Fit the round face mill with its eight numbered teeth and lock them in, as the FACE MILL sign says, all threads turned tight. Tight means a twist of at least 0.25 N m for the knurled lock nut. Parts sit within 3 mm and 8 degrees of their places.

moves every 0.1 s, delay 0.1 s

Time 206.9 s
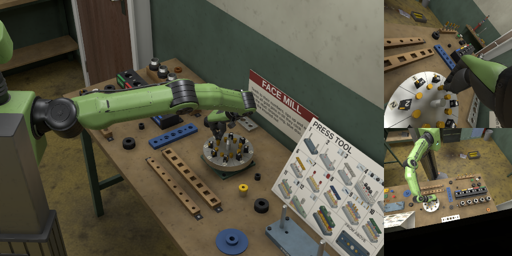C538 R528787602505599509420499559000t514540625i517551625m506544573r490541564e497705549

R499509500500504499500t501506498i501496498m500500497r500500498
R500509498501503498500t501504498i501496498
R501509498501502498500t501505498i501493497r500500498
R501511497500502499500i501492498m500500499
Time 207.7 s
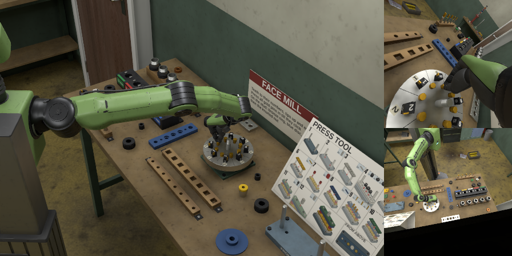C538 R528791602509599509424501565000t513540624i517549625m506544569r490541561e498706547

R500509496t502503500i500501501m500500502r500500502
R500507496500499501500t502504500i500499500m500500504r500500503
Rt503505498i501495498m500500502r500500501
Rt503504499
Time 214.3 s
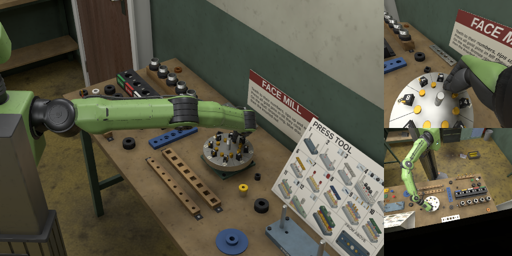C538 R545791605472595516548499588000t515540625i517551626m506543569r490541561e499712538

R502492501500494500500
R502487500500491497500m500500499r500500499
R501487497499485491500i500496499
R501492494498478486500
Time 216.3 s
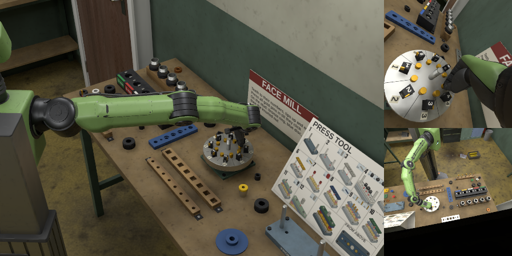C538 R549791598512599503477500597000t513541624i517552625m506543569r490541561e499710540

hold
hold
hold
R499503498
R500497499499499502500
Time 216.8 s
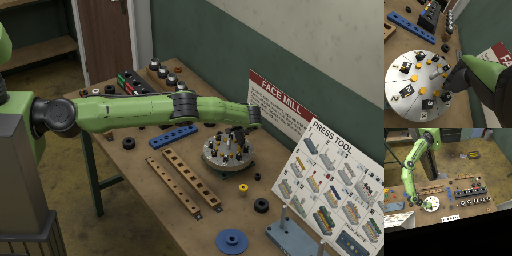C538 R549791598511599502476500597000t513541624i517552625m506543568r490541561e499711541

R501491499500498503500
R501486496500498504500i502491497
R498488488499497506500i501494498
R497493481498497507500
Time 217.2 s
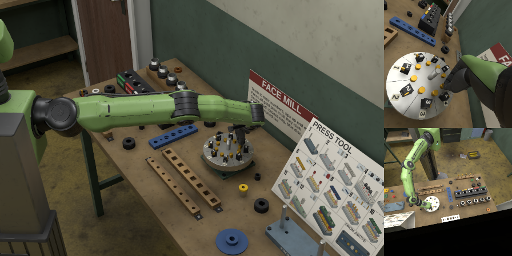C538 R549788597507600502474500597000t514541624i517551625m506543568r490541561e499709541

R497500481498498506500
R497505487498500504500
R497508493499501502500
R498509498500502500500
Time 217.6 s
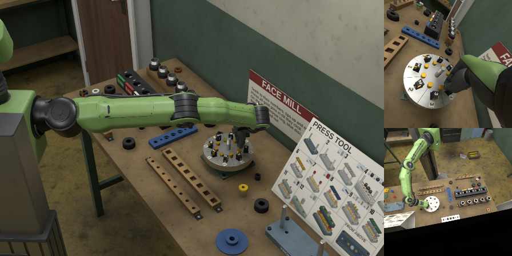C538 R548787590500600500471500596000t514541624i517552625m506543568r490541561e499711540

R499509499
R500508499500501499500
R500510498500502499500
R501512497
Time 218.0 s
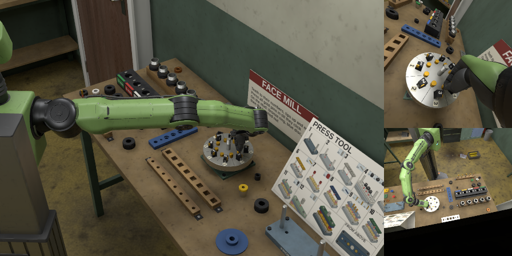C538 R547790589500600500473500596000t514541624i517551625m506543568r490541561e499712539

R501512497499502500500
R502508498499502499500i501492498
R502508498
R503508498500502499500
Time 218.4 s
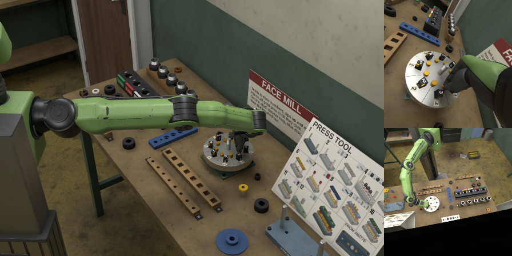C538 R547791590501600500475500597000t514541624i517551625m506543568r490541561e499713538

Ri501495498
R503508498
Ri501492497
hold
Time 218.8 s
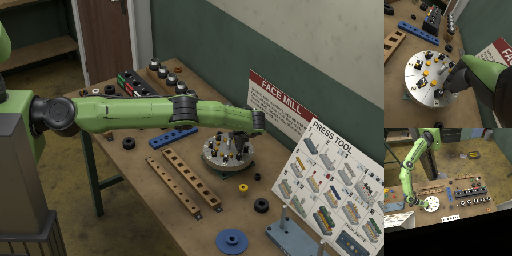C538 R547791589502600500477500597000t515542624i517552626m506543568r490541561e499712538

R502507498
R501503499500498501500
R500498500499497502500
R500493500499498504500
R498489499500501506500
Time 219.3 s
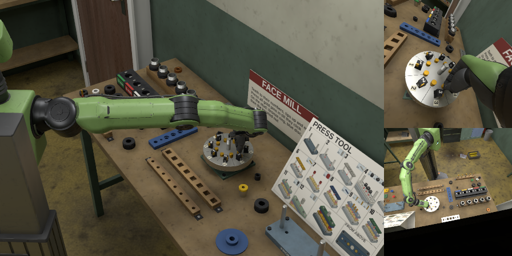C538 R547791589499600499474500597000t514541624i517551625m506543568r490541561e499712538

R494489497499507510500i501495498
R491493494498512514500
R490497492498514516500
R490499492498514516500
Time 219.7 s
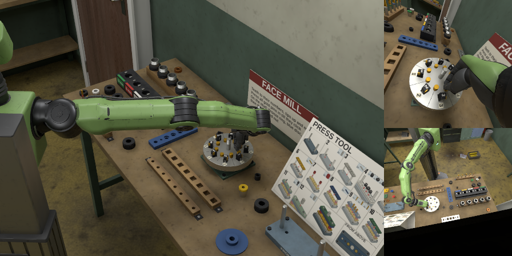C538 R544787588483599499486499599000t514541625i517551625m506543568r490541561e499713538

R491501493498511512500
R493504495498508508500
R496508497499505504500
R499511499500504501500
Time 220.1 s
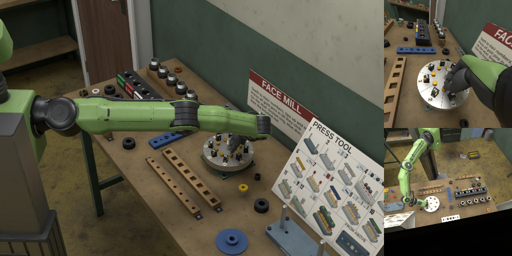C538 R540788585467595500501500600000t514541625i517551625m506543568r490541561e499714535

R501510499i500495499
R500507498500502499500
R500510497500502499500t500505498
R501512498500502499500
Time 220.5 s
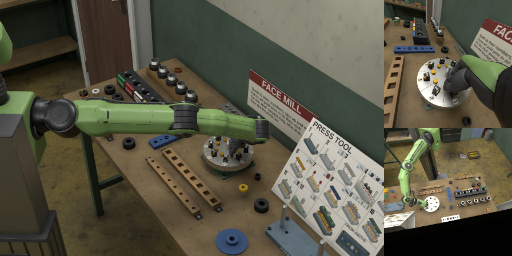C538 R541790585467595501504500600000t515541624i517552626m506543568r490541561e499716534

R501511498
R502508498500501499500t501505499i501494498
hold
R503508498500502499500
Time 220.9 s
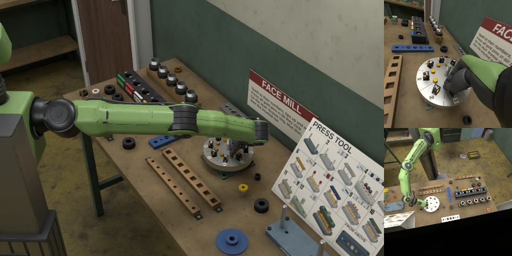C538 R541791585468595502506500600000t515542624i517552626m506543568r490541561e499716533

R503508498
hold
hold
R500503500499498501500
R499499501499496501500
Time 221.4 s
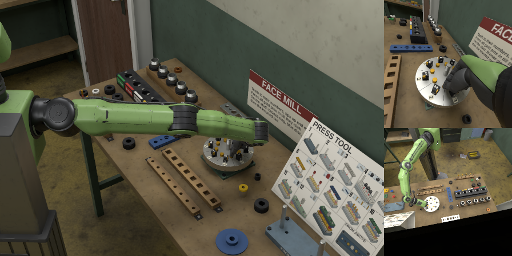C538 R541791584469595503507499600000t516542624i517552626m506543568r490541561e499716533

R499498501
hold
R498499500500499500500
hold
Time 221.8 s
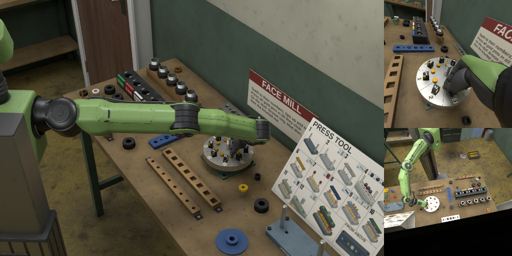C538 R541791585468595501504500600000t515541625i517552626m506543568r490541561e499715534

hold
hold
R500498500
R500493500e500495500
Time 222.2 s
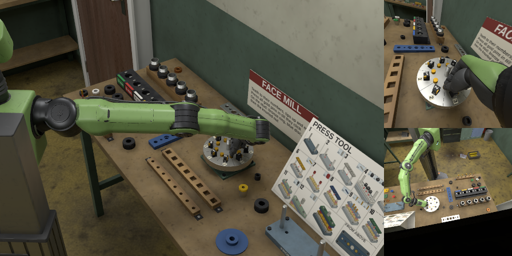C538 R541791585468595501504500600000t515541625i517552626m506543568r490541561e499715534

R500486500e500488500
R499480500e500481500
R499475500e500477500
R499470500e500476501
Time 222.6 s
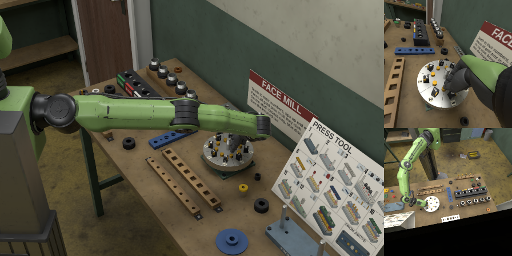C538 R541786585468595501503500600000t515541625i517552626m506543568r490541561e499710534

R499473500e500477501
R499476499e500478500
R499477499e500478500
R499476499t501505498e500477500
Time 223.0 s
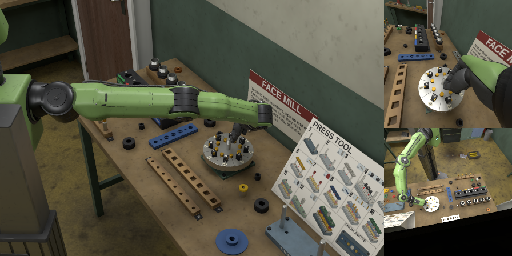C538 R541774585467594501503500600000t515541625i517552626m506543568r490541561e499700534

R498476500i501495498e500478500
R498477500e500478500
R499477500e500478500
R499477499e500478500
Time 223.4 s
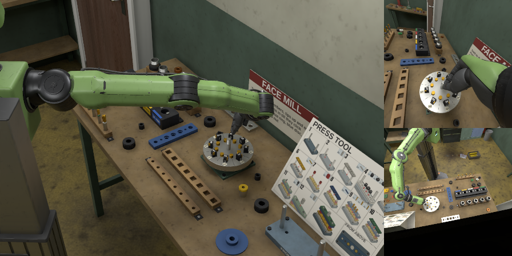C538 R541764585467594501503500600000t514541624i517552625m506543568r490541561e499690534

R499480499e500479499
R499486500t501504499i501496499e500482498
R499493500e500491499
hold
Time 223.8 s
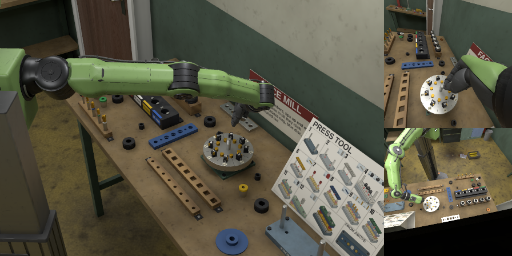C538 R541756585468595501503500600000t514541624i517552626m506543568r490541561e499681534

Rt501504498
hold
hold
R495499498500498502500
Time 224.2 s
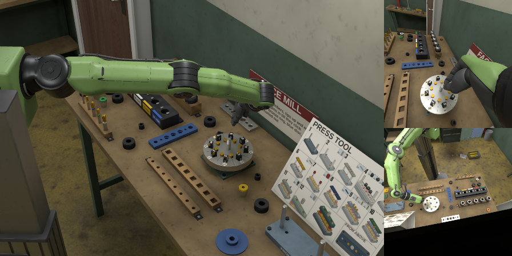C538 R541756585468595501503500600000t514541624i517552626m506543568r490541561e499680534

R490499496500495503500
R486500494500493504500
R483500494499492505500
R484500494499493505500t501504499
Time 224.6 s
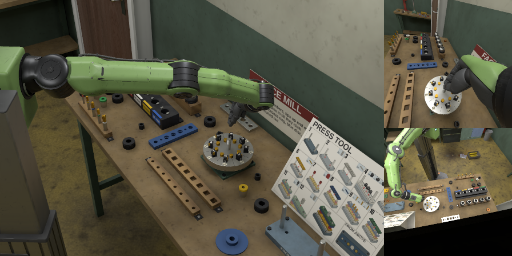C538 R537756583464593499497500600000t514541624i517552626m506543568r490541561e499681534

R487500495500494505500
R492500497500497503500
R497499499i501497499
hold
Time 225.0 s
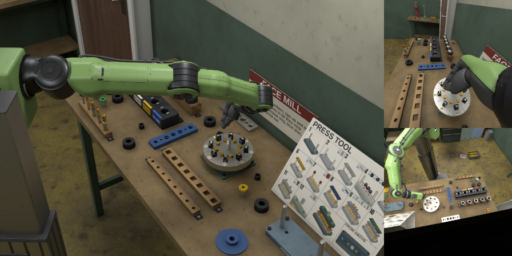C538 R532756581458591495489500599000t514541624i517552626m506543568r490541561e499681534

Rt500503499
hold
B506500505
R500500500i500497499 B515500513
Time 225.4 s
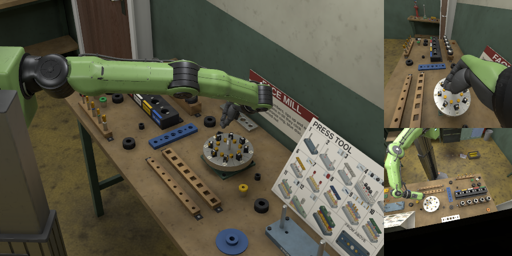C538 R532756581459591495489501599000t515541624i518552626m506543568r490541561e499681534

B527501523
B537501532
R498500506 B546502540
B554502546
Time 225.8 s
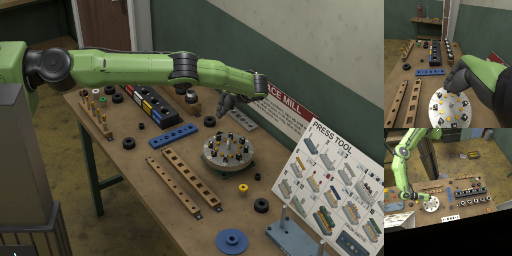C538 R528756600459591493483500599000t514541624i518552626m506543568r490541561e498681551

B561503551
R499500501 B566503555
B568504558
B569504558
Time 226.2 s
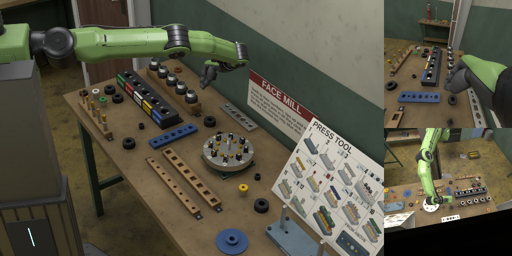C538 R515756640460591487471500596000t514541624i518552626m506543568r490541561e490681594

R498499500 B568504557
B565503553
B561503550
B555503546
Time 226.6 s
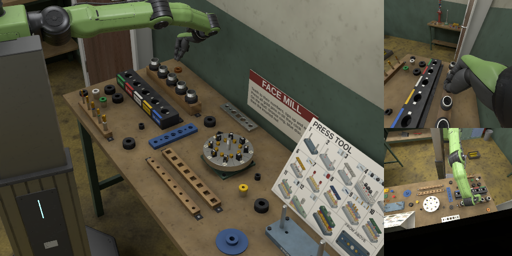C538 R486756698463591480453501588000t514541624i518552626m506543568r490541561e473680642

B547502540
B537501530
B527501521
R503498496 B516501514
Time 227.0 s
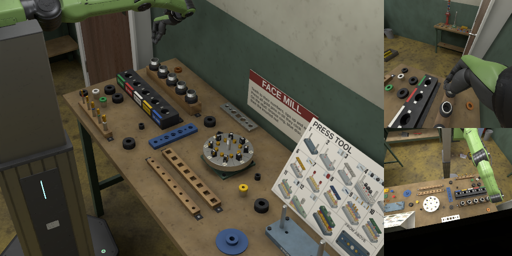C538 R462756732466591475443501582000t514541624i518552626m506543568r490541561e457680674

R503499496
hold
hold
hold
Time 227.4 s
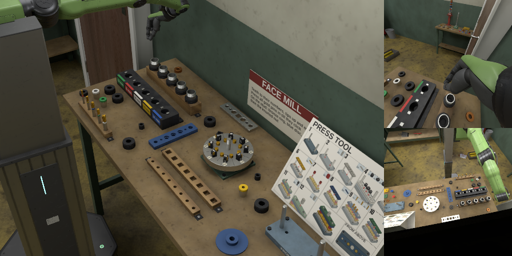C538 R458756737467591475441501581000t514541624i518552626m506543568r490541561e453681680

hold
hold
hold
hold
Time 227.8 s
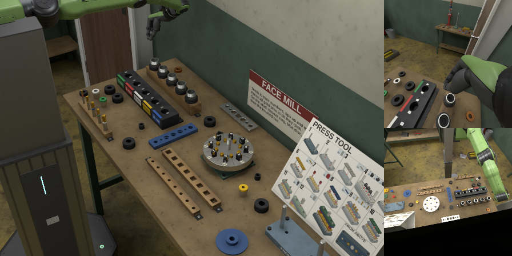C538 R458756737467591475441501581000t514541624i518552626m506543568r490541561e453681680

B500500500
Rt500500499i500502500m500500501
Rt500487502i499518503m500500515
Rt499466503i500540502m499514540r500500502
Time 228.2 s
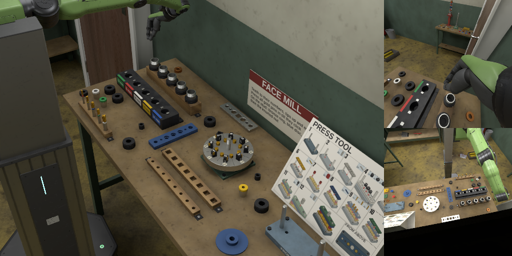C538 R458756737467591475441501581000t514541624i518552626m506543568r490541561e453681680

Rt501456501i504545499m499544552r500500504
Rt501463497i505530496m501555537r500499505
Rt501477495i506515496
Rt500489497i503509497m501520501
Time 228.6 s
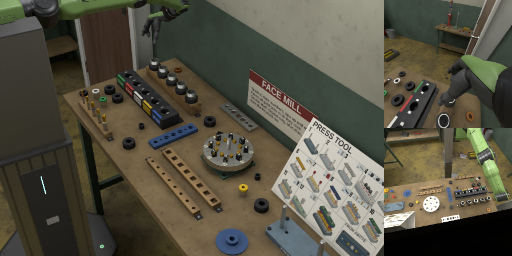C538 R458756737467591475441501581077t515498626i521597627m505582624r490540565e453681680

Rm500512500
hold
hold
R497499503499501500500t500502501i500501500m500499500
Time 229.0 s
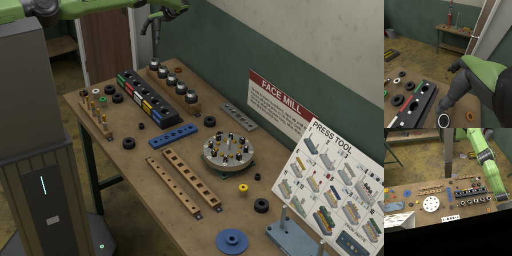C538 R458756737467591475441501581096t515487623i523602626m506605625r490540566e453681680

R493500507498503500500t500511502i500492500m500489500
R486507513496507499500t500512502i500490500m500488500
R480515518496512498500t500514501i501491499m500489500
R476524526499518497500i501491499m500488500
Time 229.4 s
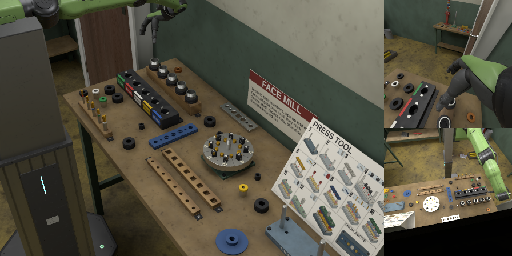C538 R456756739466590474444502583090t515492624i523596626m506599626r490540566e453680681

R477528531504523496500i500489500m500488500
R483527534509527495500t500504498i500494500m500490500
R490523535514530495500t500509499i500495500
R499517534517531494500t500502500i500498500m500498500
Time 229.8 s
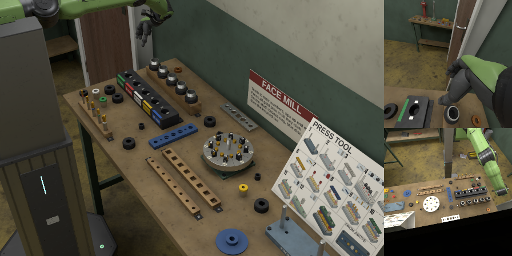C538 R446767752465593488474502597063t515505625i524583625m506583626r490540566e453680680

R506511532518532494500t500503500i500496500m500497499r500501498
R512506528518532493500i500499500m500499500r500501500
R515504524517533493500t500505500i500499500m500498500r500500499
R516504518513533493500t500503500i500501500m500501500r500500501
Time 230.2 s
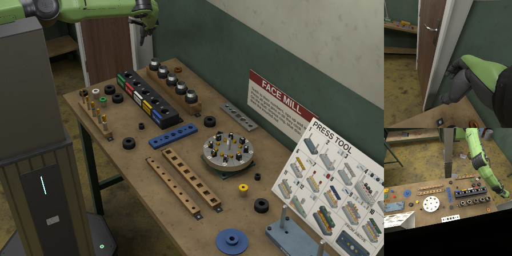C538 R448772767476594525518479596054t515510624i524579625m506579625r490541565e456690673

R514505514509533494500
R509507509504531495500r500500501
R503508506500529497500
R498508504496527498500
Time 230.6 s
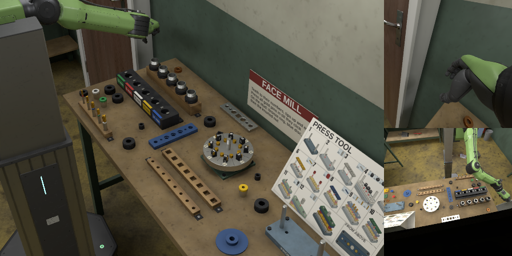C538 R454774773498590543552464577052t515513624i524580625m506580625r490540566e452709668

R493506502493525500500
R488504501490524502500
R484502500487523504500
R482497501485523506500
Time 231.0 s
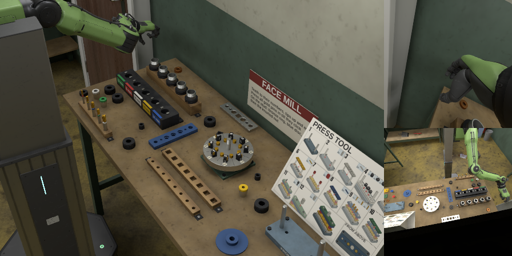C538 R452778774515594532580470552052t515513624i524580625m506580625r490540566e438725674

R484490502484522508500
R494481502485522509500
R507473500487523509500
R525469496491523507500
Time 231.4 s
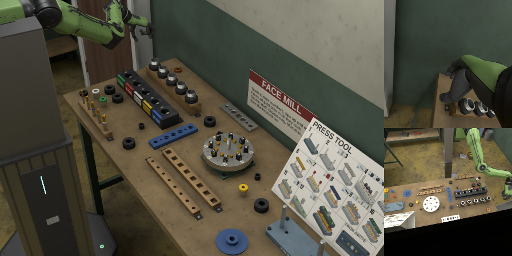C538 R446774774510599506595489528052t515513624i524580625m506580625r490540566e422726689

R538468491494522505500
R546471486497521503500
R548475483500519502500
R548478481501518500500
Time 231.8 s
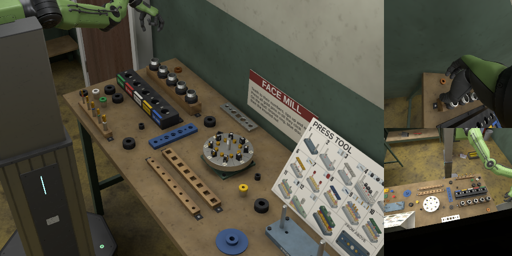C538 R457763772501600495600499500052t515513624i524580625m506580625r490540566e421713700

R547480479502517499500
R545482477503516499500
R541485477503514499500
R528496483502510499500
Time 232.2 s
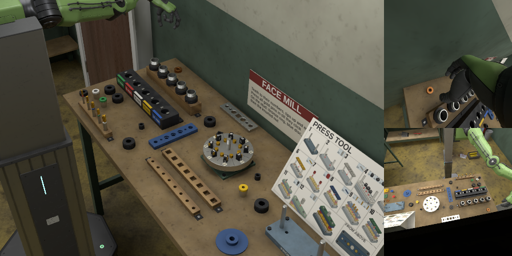C538 R479753762499600497596500471052t515513624i524580625m506580625r490540566e427702701

R513507491
R503508497500501499500
R500504500
hold
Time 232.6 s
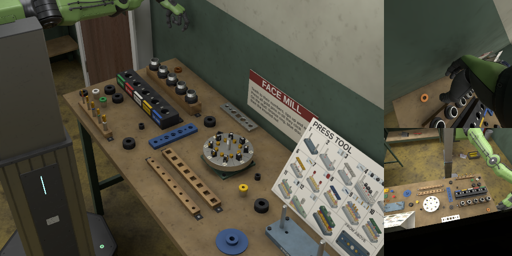C538 R487754757499600499593500463052t515513624i524580625m506580625r490540566e429699701

hold
hold
R500503500e500503500
R500509500e500509500
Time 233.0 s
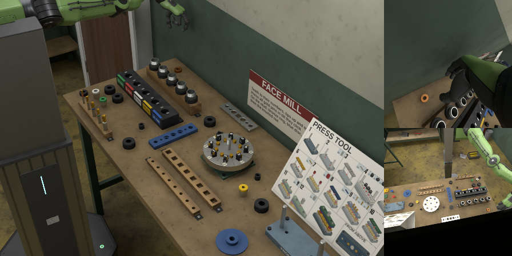C538 R487754757500600499593500463052t515513624i524580625m506580625r490540566e429700701

R500515500e500516500
R500521500e500521500
R500526500e499524500
R500528500e499525500
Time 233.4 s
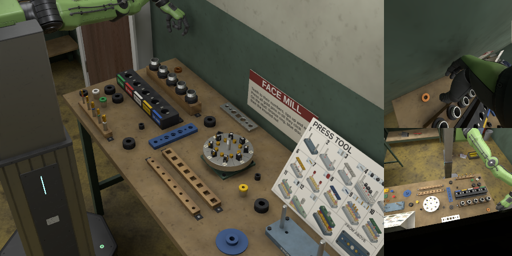C538 R487760757500600499593500463052t515513624i524580625m506580625r490540566e429706701

R499526500e499524500
R499523500e500523500
R500521500e500522500
R500522500e500522500
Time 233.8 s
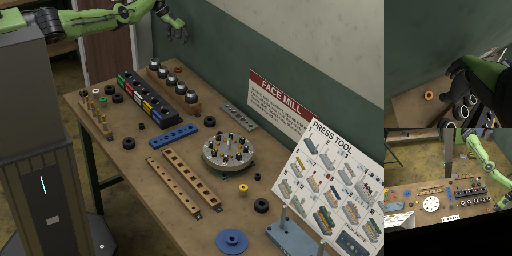C538 R487771757500600499593500463052t515513624i524580625m506580625r490540566e429716701

R500522501e500522500
R500523501e500522500
R500522500e500523500
R500522500e500523500
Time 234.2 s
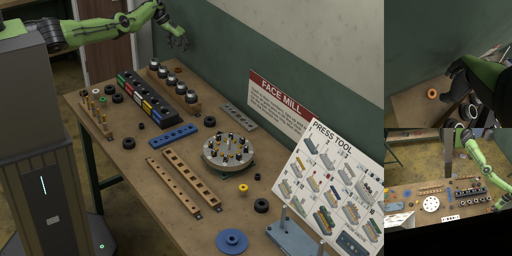C538 R487781757500600499593500463052t515513624i524580625m506580625r490540566e429726701

R500522500e500523500
R500521500e500522500
R500516500e501521500
R500510500e501514500
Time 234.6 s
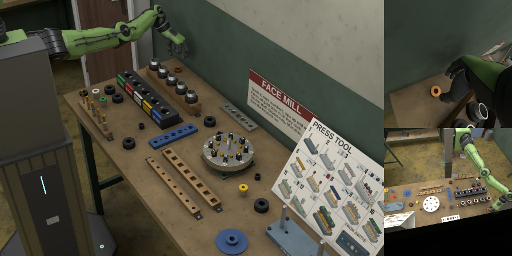C538 R487791757500600499593500463052t515513624i524580625m506580625r490540566e429735701

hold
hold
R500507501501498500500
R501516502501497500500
